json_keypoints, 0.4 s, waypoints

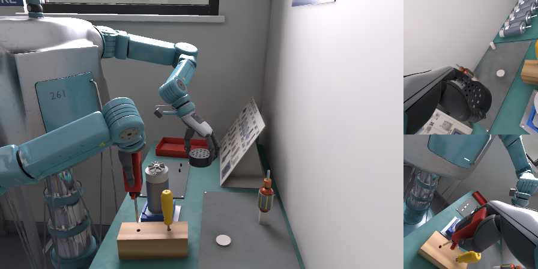R 395 -74 241, -2 4 -100, -48 87 5, 36, tips 15 19 124, 24 70 125, 6 70 126. L 464 170 207, 0 0 -100, -100 -1 0, 67, tips 15 -7 124, 24 -88 125, 6 -89 125. Base. Camera 832 -574 619, -40 83 -38, 90 44 1
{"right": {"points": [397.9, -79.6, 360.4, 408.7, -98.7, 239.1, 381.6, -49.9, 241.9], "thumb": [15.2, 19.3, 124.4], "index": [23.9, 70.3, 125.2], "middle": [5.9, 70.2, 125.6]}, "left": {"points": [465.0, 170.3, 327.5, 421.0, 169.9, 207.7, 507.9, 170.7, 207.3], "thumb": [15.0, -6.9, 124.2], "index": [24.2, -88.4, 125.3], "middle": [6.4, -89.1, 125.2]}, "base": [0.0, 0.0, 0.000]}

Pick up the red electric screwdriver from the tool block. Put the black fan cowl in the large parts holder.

{"right": {"points": [398.2, -79.3, 376.3, 405.1, -91.8, 255.4, 385.3, -56.0, 257.5], "thumb": [17.5, 50.6, 115.2], "index": [22.3, 55.1, 121.2], "middle": [5.3, 53.9, 120.0]}, "left": {"points": [529.3, 247.5, 215.6, 493.1, 247.2, 95.6, 565.5, 247.8, 95.6], "thumb": [17.9, -40.9, 119.2], "index": [22.7, -72.0, 124.3], "middle": [6.2, -71.9, 122.3]}, "base": [-0.1, 0.2, 0.000]}
